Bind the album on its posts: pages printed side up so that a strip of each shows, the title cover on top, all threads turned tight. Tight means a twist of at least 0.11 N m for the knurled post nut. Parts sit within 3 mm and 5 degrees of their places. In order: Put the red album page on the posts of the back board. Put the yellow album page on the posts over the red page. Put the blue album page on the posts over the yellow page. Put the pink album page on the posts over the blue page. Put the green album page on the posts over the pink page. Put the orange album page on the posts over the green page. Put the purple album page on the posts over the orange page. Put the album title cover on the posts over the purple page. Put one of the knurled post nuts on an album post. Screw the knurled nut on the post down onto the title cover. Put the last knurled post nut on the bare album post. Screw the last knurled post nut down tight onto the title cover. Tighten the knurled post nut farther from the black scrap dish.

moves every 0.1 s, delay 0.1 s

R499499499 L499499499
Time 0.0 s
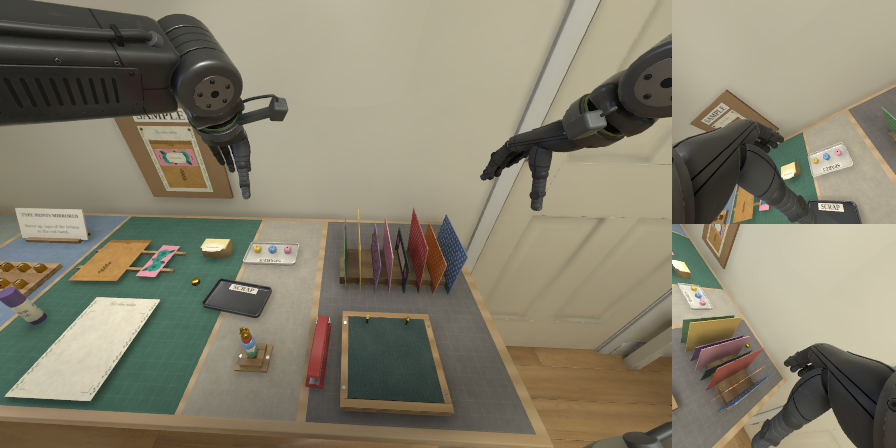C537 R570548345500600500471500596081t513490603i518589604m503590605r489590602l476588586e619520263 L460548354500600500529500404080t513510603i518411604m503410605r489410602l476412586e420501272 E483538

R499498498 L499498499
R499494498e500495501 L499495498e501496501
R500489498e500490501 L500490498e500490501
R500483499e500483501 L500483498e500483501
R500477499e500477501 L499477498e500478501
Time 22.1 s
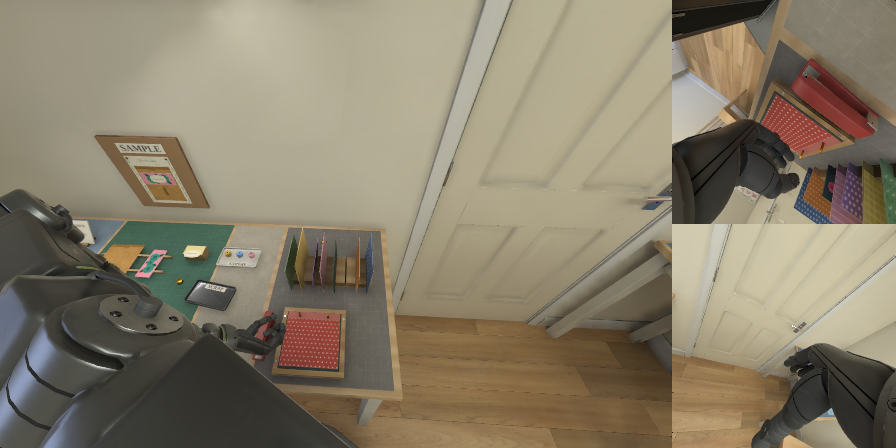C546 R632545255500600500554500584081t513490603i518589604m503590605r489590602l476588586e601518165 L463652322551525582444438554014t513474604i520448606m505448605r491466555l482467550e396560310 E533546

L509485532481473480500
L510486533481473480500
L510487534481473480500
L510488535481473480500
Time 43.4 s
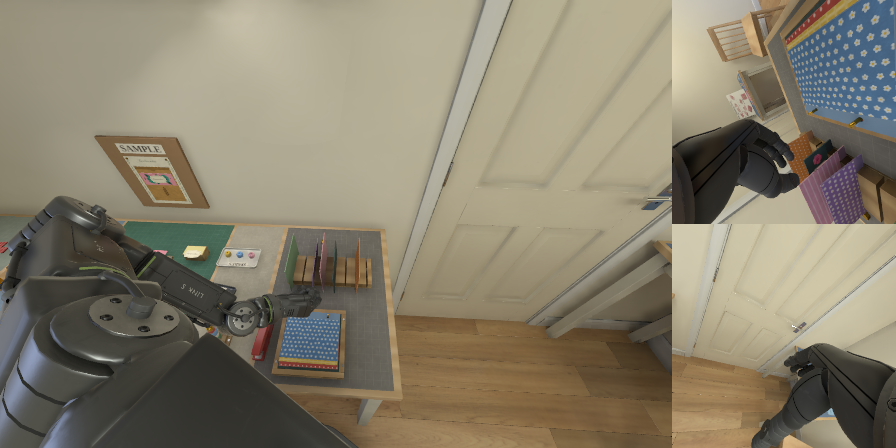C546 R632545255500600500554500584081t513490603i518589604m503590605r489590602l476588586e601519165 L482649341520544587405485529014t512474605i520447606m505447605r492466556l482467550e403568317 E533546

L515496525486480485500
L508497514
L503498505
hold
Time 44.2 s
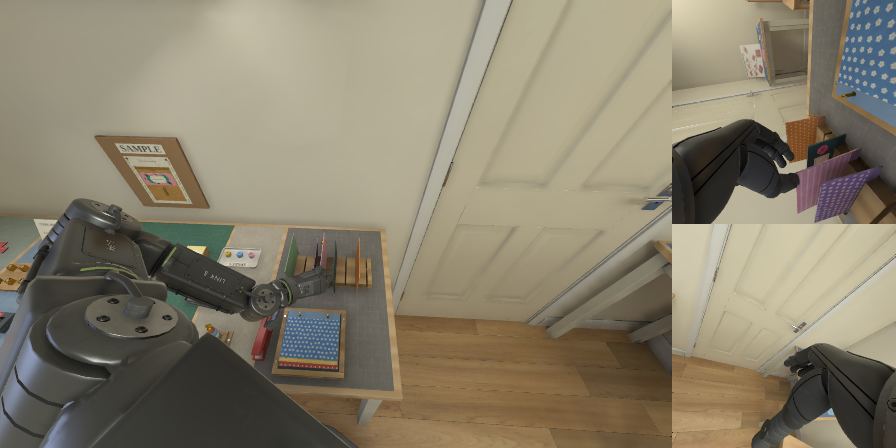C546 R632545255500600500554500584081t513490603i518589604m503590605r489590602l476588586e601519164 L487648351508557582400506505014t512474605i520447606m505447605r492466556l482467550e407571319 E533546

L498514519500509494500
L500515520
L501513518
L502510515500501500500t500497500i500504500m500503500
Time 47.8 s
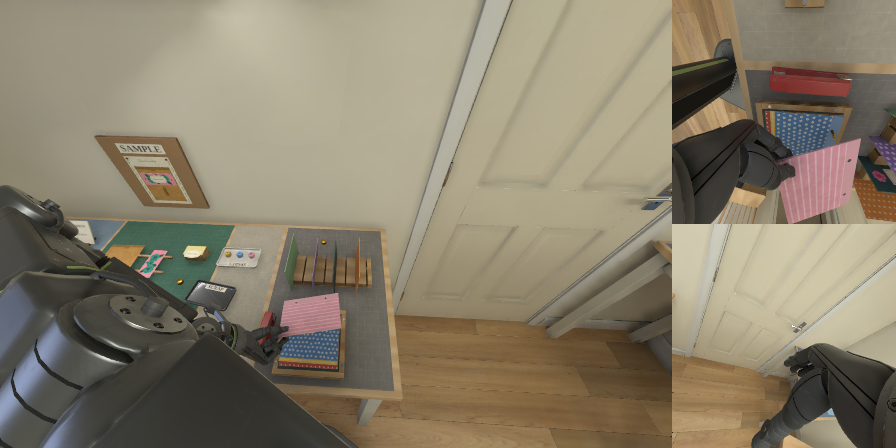C546 R632545255500600500554500584081t513490603i518589604m503590605r489590602l476588586e601519165 L469652315581524554502408539000t513464603i520456606m505456605r492465547l482465542e395558310 E533546

L496521496
hold
hold
hold
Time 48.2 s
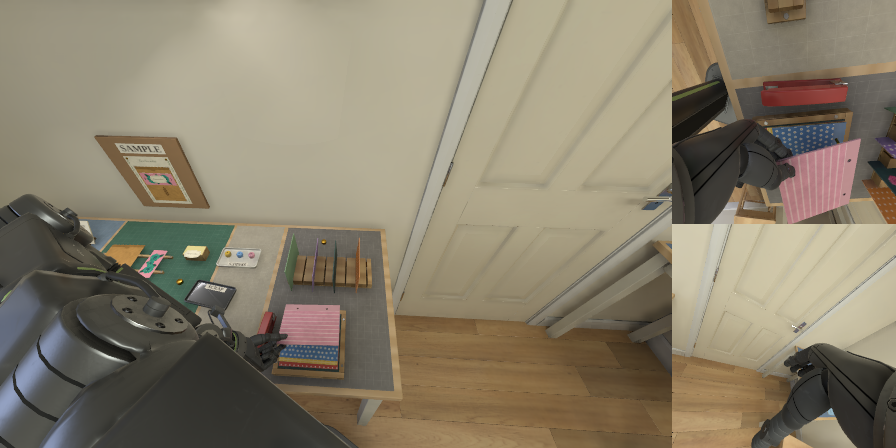C546 R632545255500600500554500584081t513490603i518589604m503590605r489590602l476588586e601519164 L468658313584526548512406531000t513464603i520456606m505456605r492465547l482465542e397562311 E533546

hold
hold
L500507501498502501500
L500514502496503502500
L500515502
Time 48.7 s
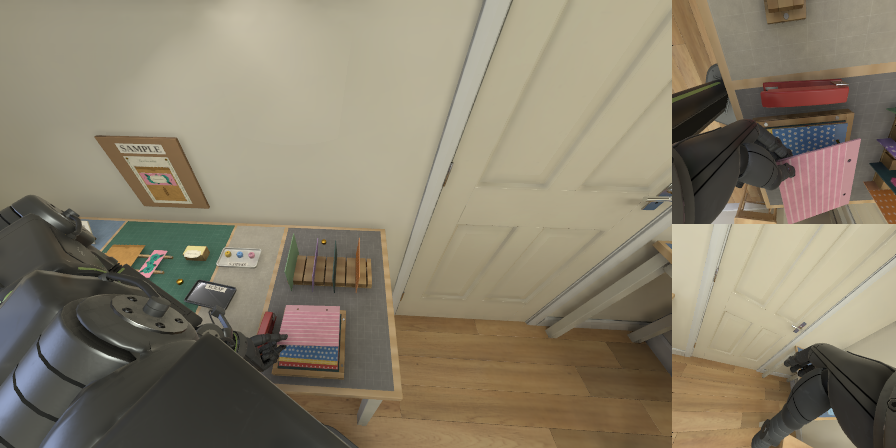C546 R632545255500600500554500584081t513490603i518589604m503590605r489590602l476588586e601519165 L468659313584527547513406532000t513464603i520456606m505456605r492465547l482465542e397563311 E533546

L500512501497502502500
L499508501498501501500
L500506500497500501500
L499504501496500501500
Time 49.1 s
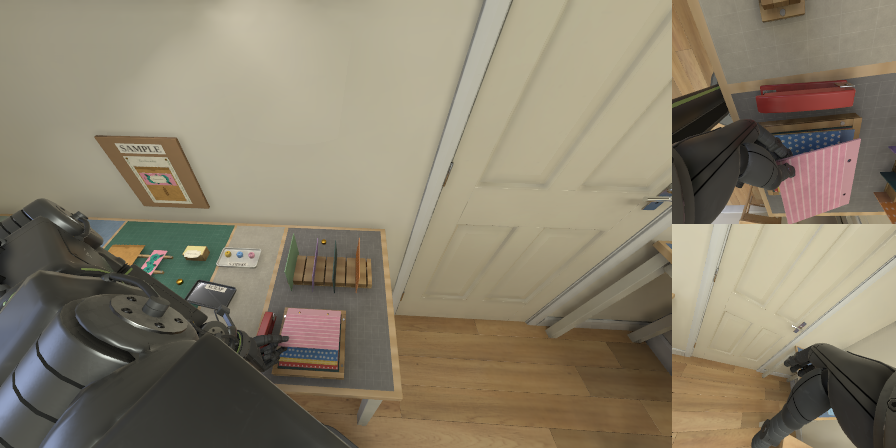C546 R632545255500600500554500584081t513490603i518589604m503590605r489590602l476588586e601519164 L468663314584530544515407535000t513464603i520456606m505456605r492465547l482465542e398565312 E533546

L500503501495500500500
L500501500495500500500
hold
L499500500
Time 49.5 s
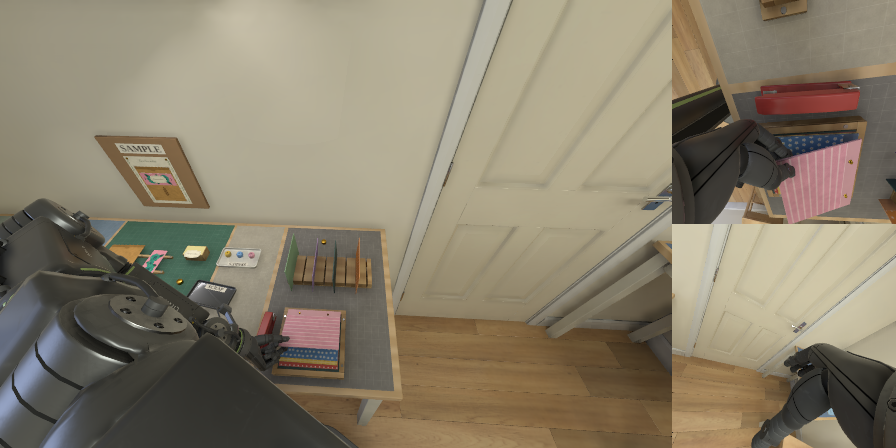C546 R632545255500600500554500584081t513490603i518589604m503590605r489590602l476588586e601519165 L468665314584533543516409539000t513464603i520457606m505456605r492465547l482465542e399565312 E533546

hold
hold
hold
L500499499t505469481i495519490m499517489r500499500
L500498499t501489496i498507498m500506497r500499500
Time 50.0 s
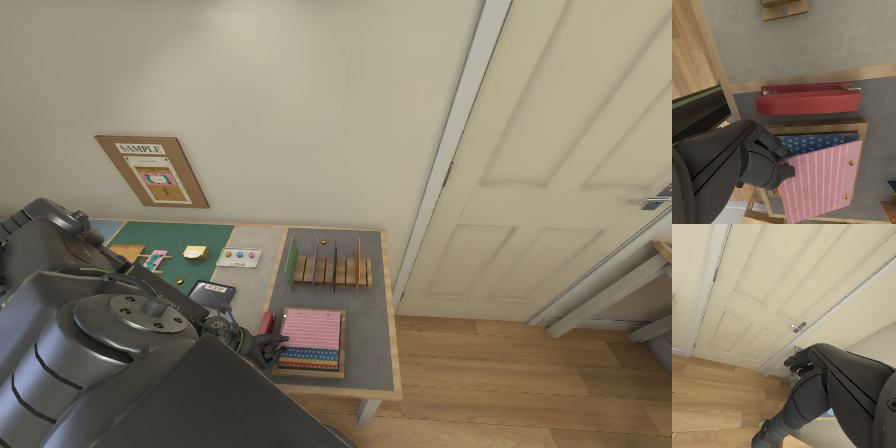C546 R632545255500600500554500584081t513490603i518589604m503590605r489590602l476588586e601519165 L468665314584533543516410540000t512464603i520457606m505456605r492465547l482465542e398565312 E533546

L500497499t500501500i500499500m500499500r500501500
L499496499t500501500i500499500m500499500r500501500
L498496498t500501499i501496500m500498499
L496496498t500500499i500496500m500498500
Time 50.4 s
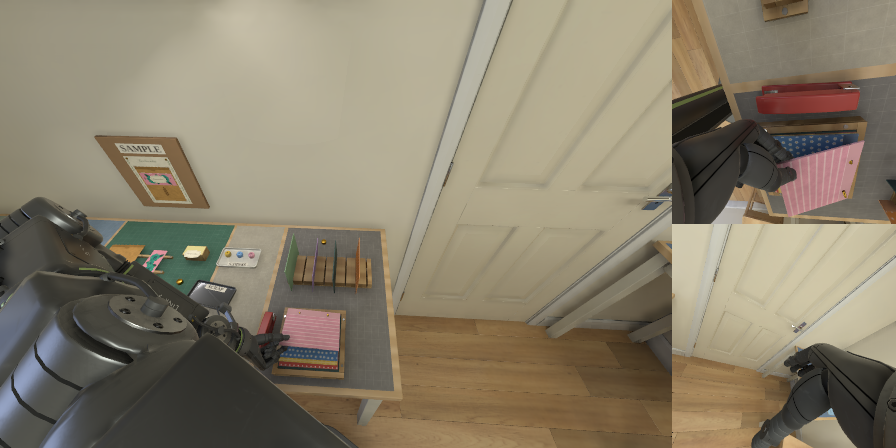C546 R632545255500600500554500584081t513490603i518589604m503590605r489590602l476588586e601519165 L468664314584533543516410540000t512468604i520456606m505454605r492465547l482465542e398565312 E533546

L491498495t501504499i501491499m500494500r500500501l500500501
L485499492t501507500i501488499m500494500r500502502l500501503
L477498488i501489499r500501505l501502505
L473496487500499499500t500503501i500496499m500498500l500501503
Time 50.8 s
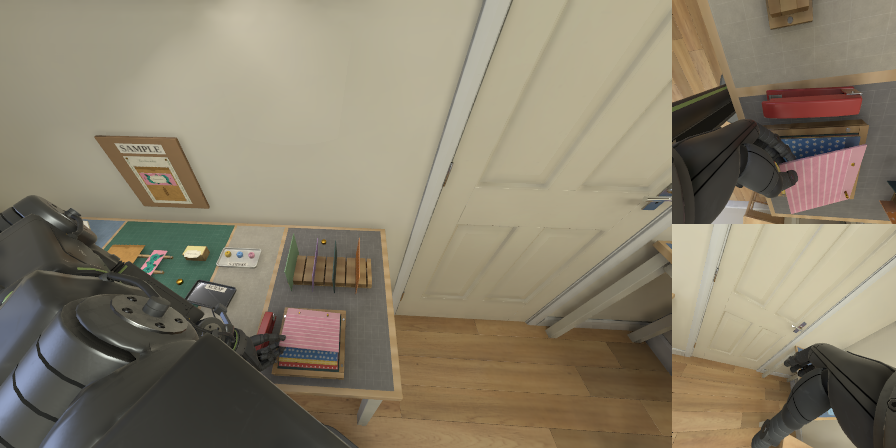C546 R632545255500600500554500584081t513490603i518589604m503590605r489590602l476588586e601519165 L465663313584533543516410540011t513472604i520448605m505449605r492466549l481466544e397563311 E533546

L478490494495491494500i499501500r500500503
L487484505489482488500r500500502l500500501
L497479514483475484500i500502500r500500503l501501503
L501478519481471481500
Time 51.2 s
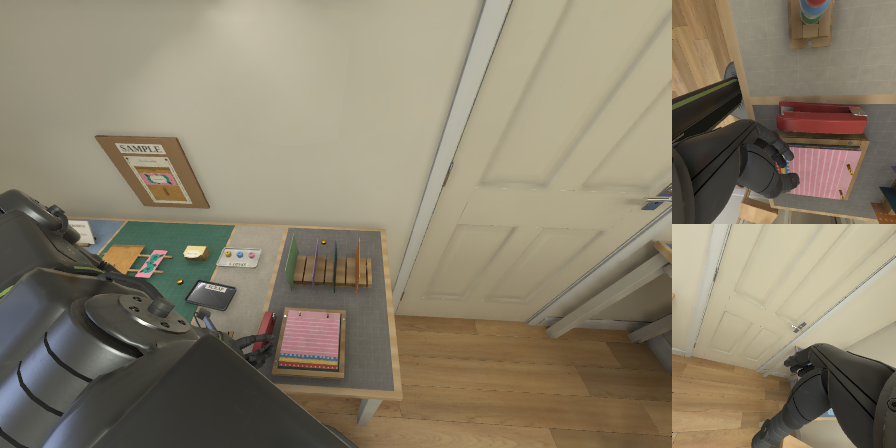C546 R632545255500600500554500584081t513490603i518589604m503590605r489590602l476588586e602519165 L459660312581530550505411546014t513474604i520447605m505448605r492466553l482467547e395559309 E533546

L503479521480470480500
L504481523480469480500l500500501
L504483524480469480500
L504484525480469480500
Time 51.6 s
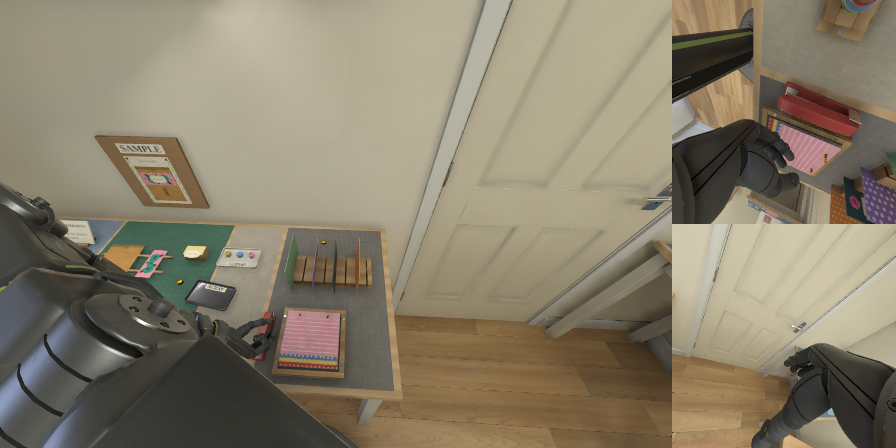C546 R632545255500600500554500584081t513490603i518589604m503590605r489590602l476588586e601519165 L459654320568527568471425560014t513474604i520447605m505448605r492466555l482468550e394555308 E533546

L504486526480469479500
L505488527480469479500
L505491528480469480500
L505493530480469480500
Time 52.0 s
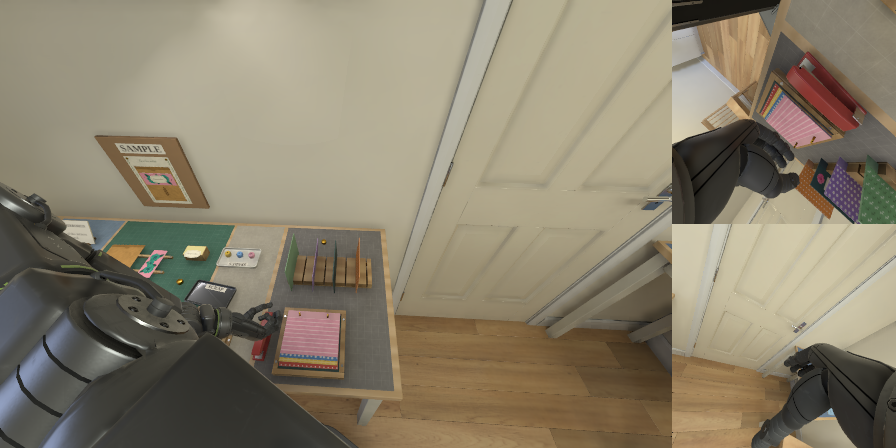C546 R632545255500600500554500584081t513490603i518589604m503590605r489590602l476588586e601519165 L460650328549531581437448558014t513474604i520447605m505448605r492466555l482468550e394554308 E533546

L505495532481469480500
L504497533481469480500
L504499533481469480500
L505501534481470480500
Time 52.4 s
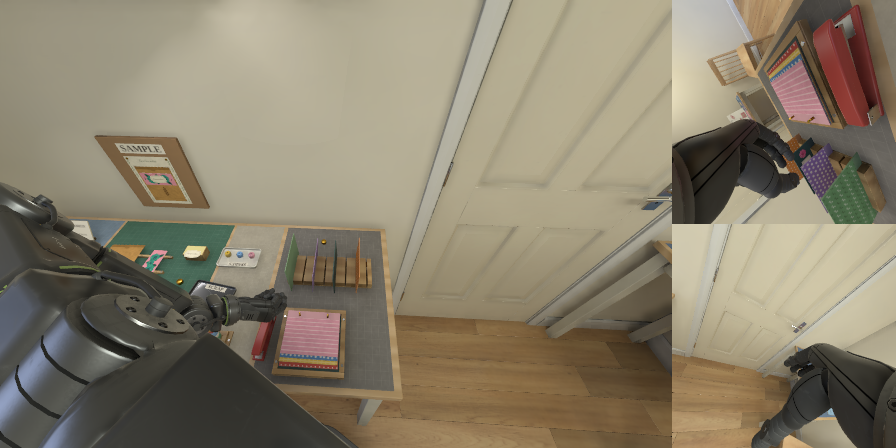C546 R632545255500600500554500584081t513490603i518589604m503590605r489590602l476588586e601519165 L461649339528540587412475540014t513474604i520447605m505448605r492466555l482468550e395556309 E533546

L505503535481470480500
L505504535482471481500
L503503526486478486500
hold
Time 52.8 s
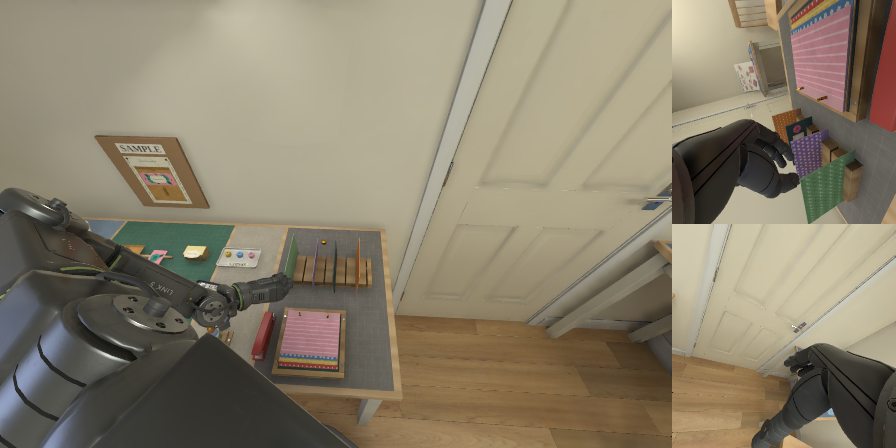C546 R632545255500600500554500584081t513490603i518589604m503590605r489590602l476588586e601519164 L462650349511554584401501513014t513474604i520447605m505448605r492466555l482468550e397560311 E533546

hold
hold
hold
hold
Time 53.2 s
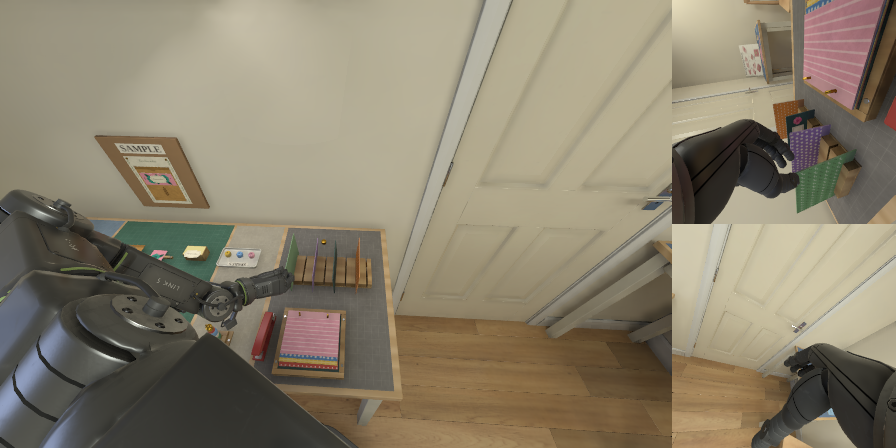C546 R632545255500600500554500584081t513490603i518589604m503590605r489590602l476588586e601519164 L462650352507558581400506505014t513474604i520447605m505448605r492466555l482468550e397561312 E533546

L499504507501505497500
L499509514501509494500
L500513519501509494500
L501514520
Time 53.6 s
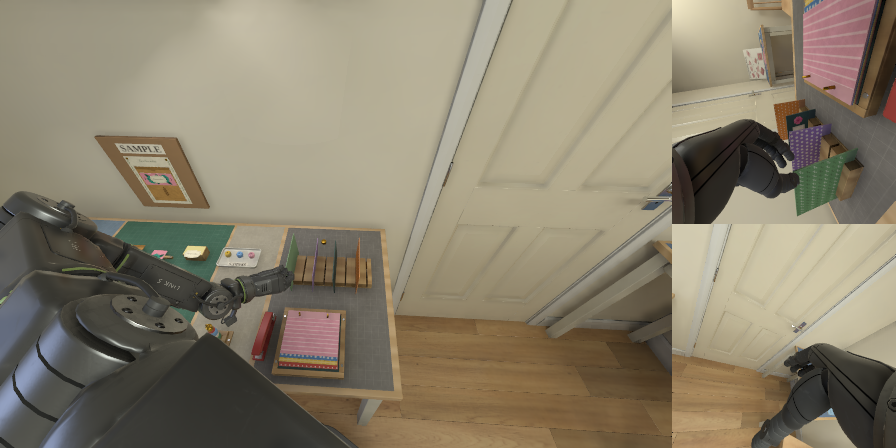C546 R632545255500600500554500584081t513490603i518589604m503590605r489590602l476588586e601519165 L462652355513556582401509510014t513474604i520447605m505448605r492466555l482468550e398562312 E533546

L502512518
L503510514t500497500i500502500m500502500
L502506509t500495500i500505500m500505500
L501503504
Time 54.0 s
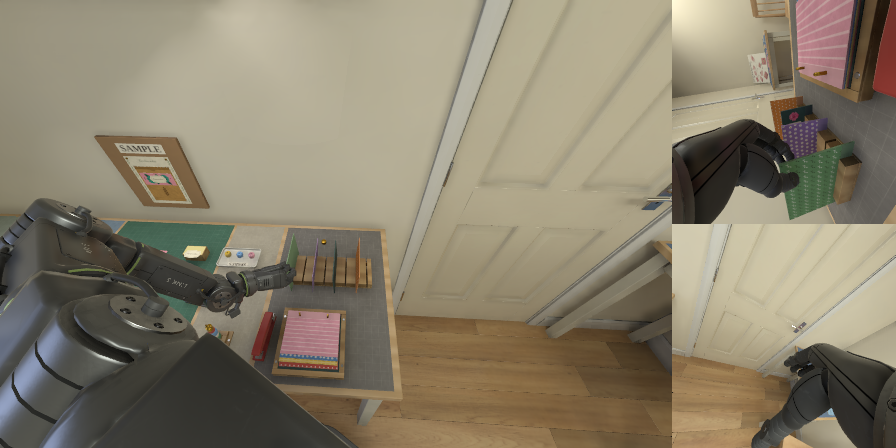C546 R632545255500600500554500584081t513490603i518589604m503590605r489590602l476588586e601519164 L463656360518556581402512513012t513473604i520448605m505448605r492466555l482468550e400566314 E533546

Lt500495500i500505500m500505500
Lt500496500i500505500m500505500
Lt500496500i500505500m500505500
L499497499t500495500i500505500m500505500
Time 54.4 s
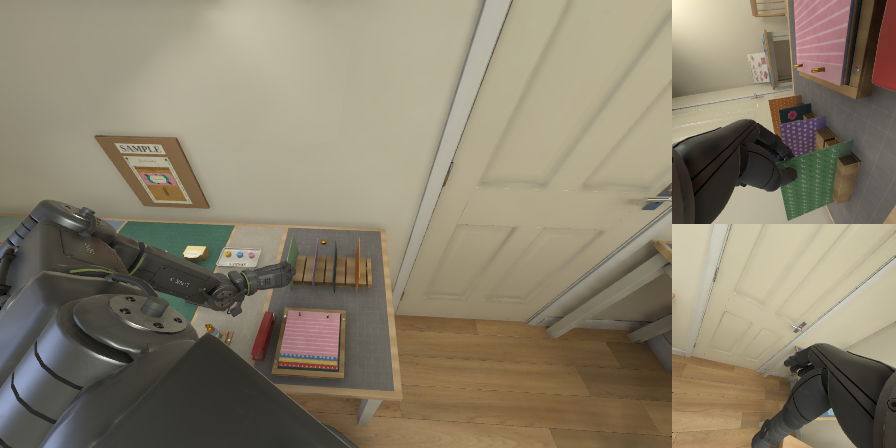C546 R632545255500600500554500584081t513490603i518589604m503590605r489590602l476588586e601519164 L463656361518556581402512513001t513468605i520454606m505454605r492466555l482468550e401567314 E533546

L499485498t502484493i498507497m499507496l500500499
L498473495t505468481i496515492m499514491r499500498l500500498
L497466481t507458468i494521487m498520485l501500498
L495467464t507461470i495521487r500500497l501499498
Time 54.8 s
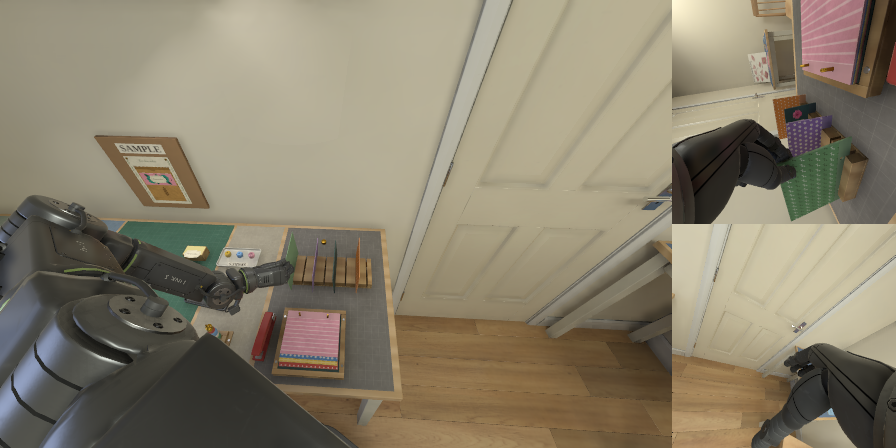C546 R632545255500600500554500584081t513490603i518589604m503590605r489590602l476588586e601519164 L463652360517556581402511513000t512465604i517456605m504456605r492466554l482468549e399565313 E533546

L494471444t508461471i497524486l501499498
L494476431501502501500t506463472m498520485r500500498
L496481426505506504500r500500498l500500498
L497487428510512508500
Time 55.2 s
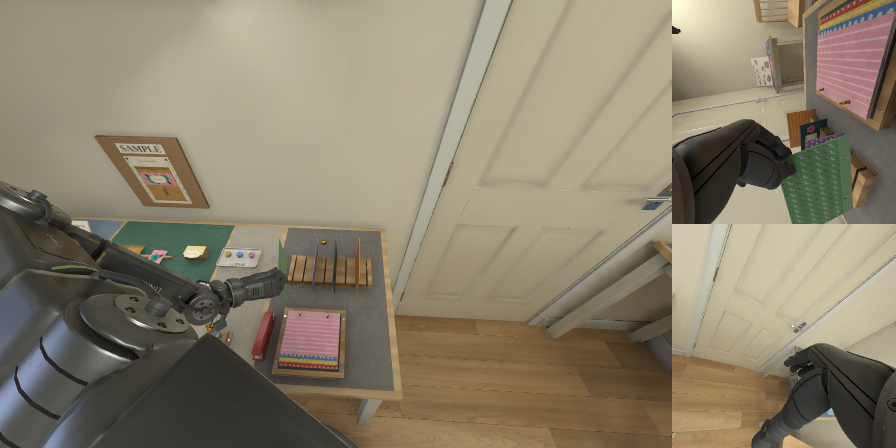C546 R632545255500600500554500584081t513490603i518589604m503590605r489590602l476588586e601519165 L461643344518556581402511514000t514463603i520455606m505456605r492466552l483467546e395555310 E533546

L499495444515518513500i494524486r500500498l500500498
L501502462519523517500
L502507476521527519500t505463473r500500498l500499498
L503510484522528520500
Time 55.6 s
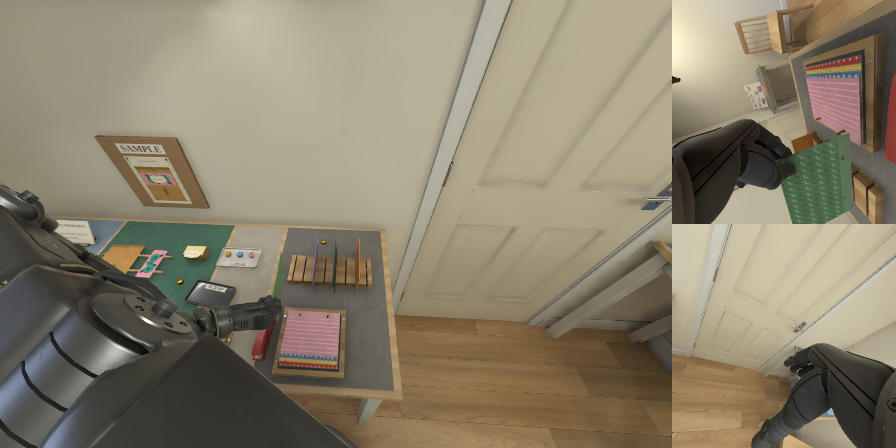C546 R632545255500600500554500584081t513490603i518589604m503590605r489590602l476588586e601519165 L461641327526546585405494532000t514463603i520455606m506456605r492466549l482467544e394552308 E533546

L503511488522529520500
L503511490522528520500r500499499l500499499
L503511491523528521500
L503511491523528521500
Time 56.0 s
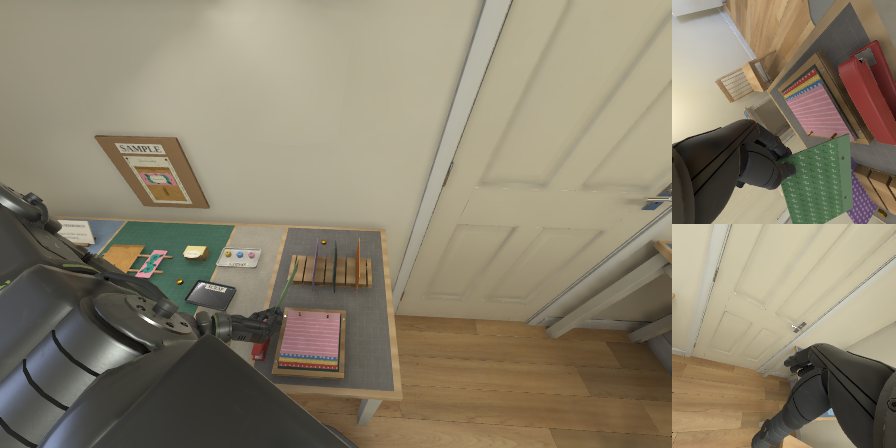C546 R632545255500600500554500584081t513490603i518589604m503590605r489590602l476588586e601519165 L463644323543533584423464553000t514463603i520455606m506456605r492466548l482465543e394553308 E533546

L503511491523528521500
L503510491522528521500t504463473r499499499
L503510491522528521500
L503509491522528520500
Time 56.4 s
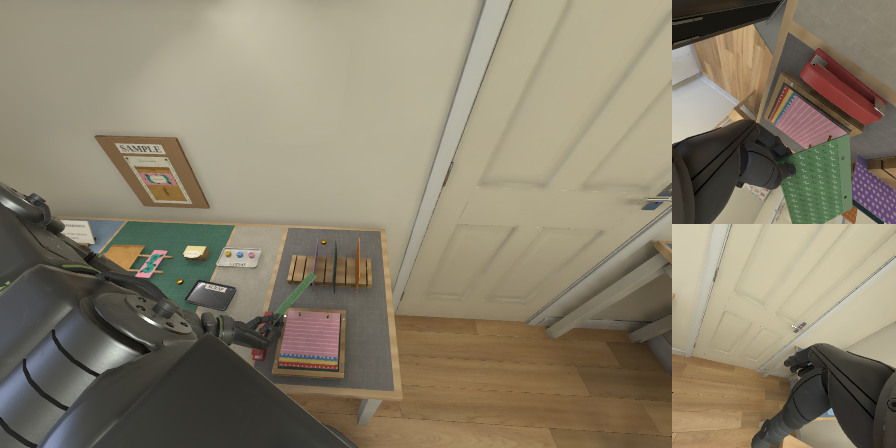C546 R632545255500600500554500584081t513490603i518589604m503590605r489590602l476588586e601519165 L465647321560526576452436560000t514463603i520455606m506456605r492465547l482465543e394554308 E533546

L503509491522528520500
L503509491522528520500
L504512492522528521500
L504515492522528520500
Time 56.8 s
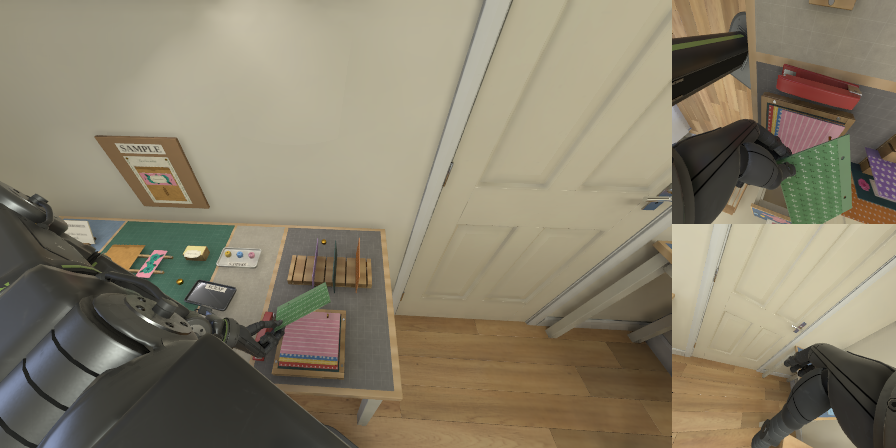C546 R632545255500600500554500584081t513490603i518589604m503590605r489590602l476588586e601519165 L466650318575524561486415551000t514463603i520455606m506456605r491465547l482465542e394555309 E533546

L503521493517522516500
L502525495512516511500
L500521497
hold
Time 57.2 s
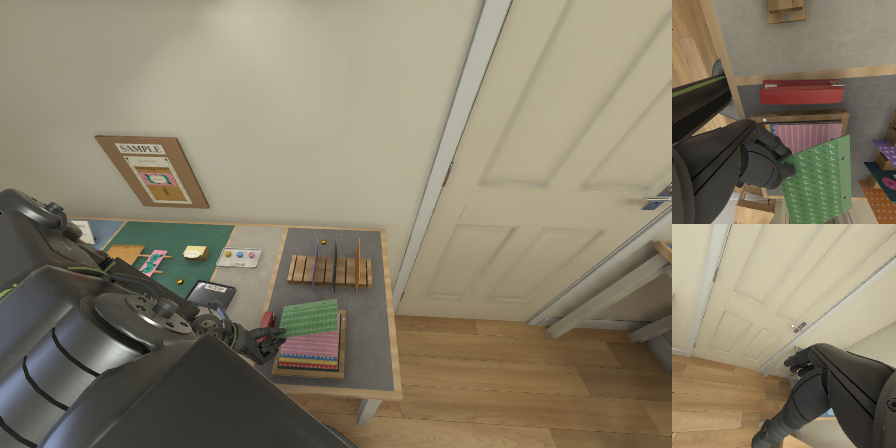C546 R632545255500600500554500584081t513490603i518589604m503590605r489590602l476588586e601519165 L467657316583528548510407536000t514463603i520455606m506456605r491465547l482465542e395559310 E533546

hold
Lt503464474r500499500
hold
hold
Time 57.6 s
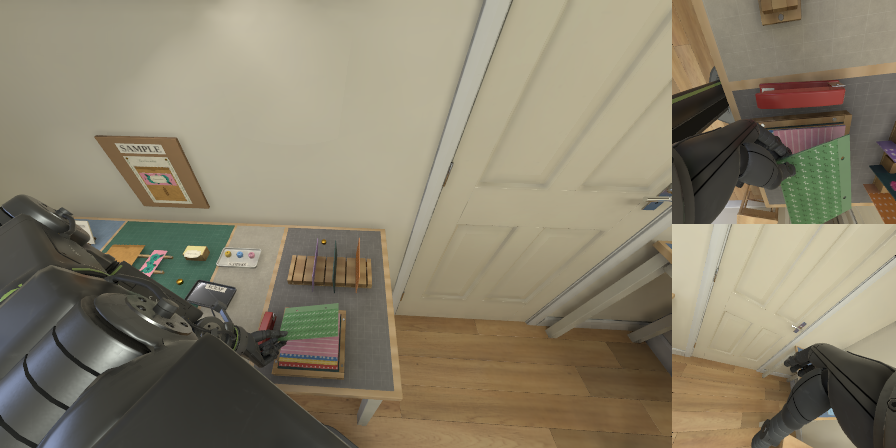C546 R632545255500600500554500584081t513490603i518589604m503590605r489590602l476588586e601519165 L467659315584528546513407534000t514463603i520455606m506456605r491464547l482465542e396562310 E533546

L500504500503502504500
L500507501507504507500
L501510501509507510500
L501511500509507511500
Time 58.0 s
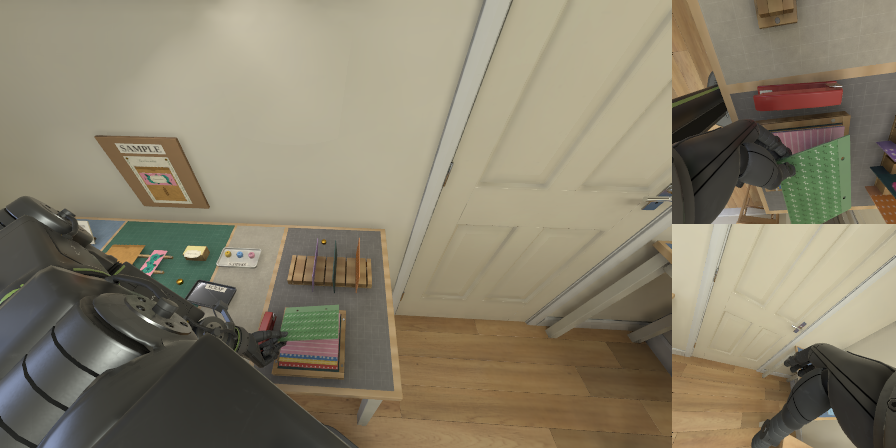C546 R632545255500600500554500584081t513490603i518589604m503590605r489590602l476588586e601519165 L467660316584530545517406530000t513463603i520455605m506456605r491464547l482465543e397563310 E533546

L500510500507506509500
L500509499
L500507500501501503500
L500506500498500501500
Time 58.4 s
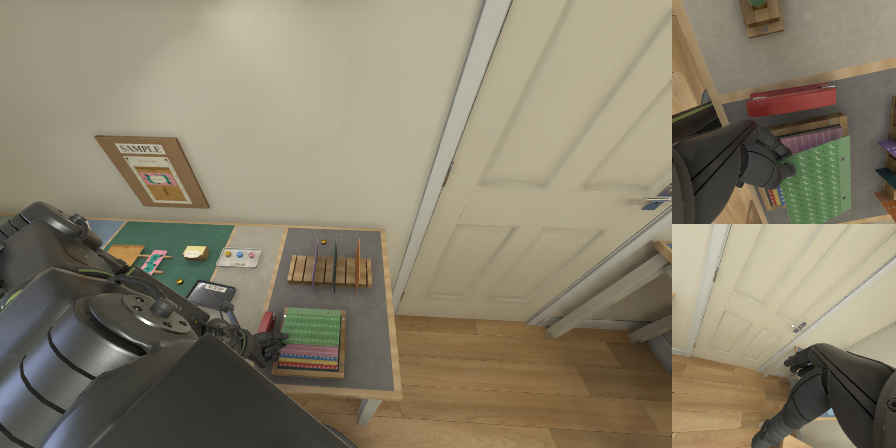C546 R632545255500600500554500584081t513490603i518589604m503590605r489590602l476588586e601519165 L468664316584534543527406522000t513463603i520455605m506456605r491464547l482465543e398566311 E533546

L499505501495500501500
L499503501492500500500
L499502501493500500500
hold
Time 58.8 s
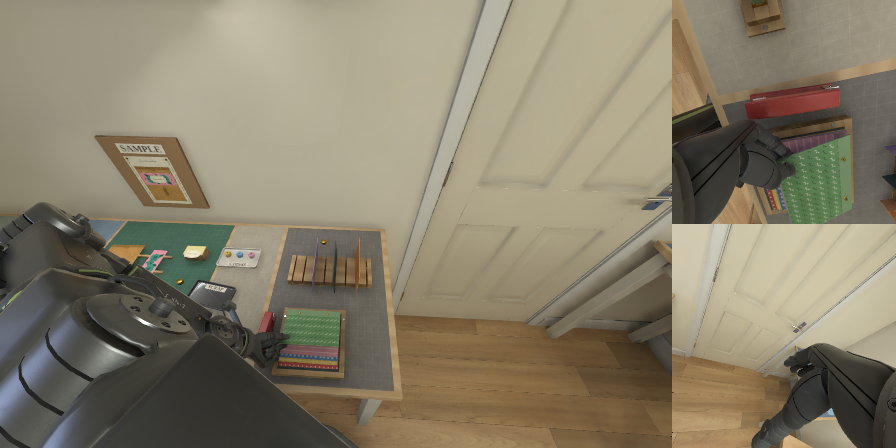C546 R632545255500600500554500584081t513490603i518589604m503590605r489590602l476588586e601519165 L468665316583537541528408527000t513463603i520455605m506456605r491464547l482465542e398567311 E533546

L500500500
hold
hold
Lt502464475i494524486m498521485
